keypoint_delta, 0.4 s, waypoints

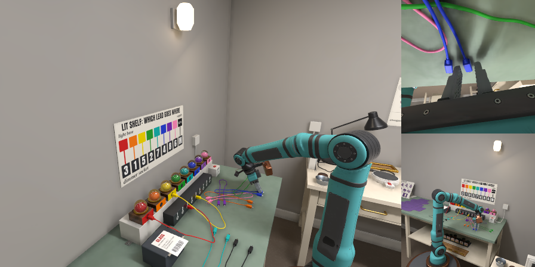R 348 658 1060, 47 88 -8, 16 0 99, 24. Camera 681, 0 29 96, 100 -1 0

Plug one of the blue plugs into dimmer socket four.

R501508500
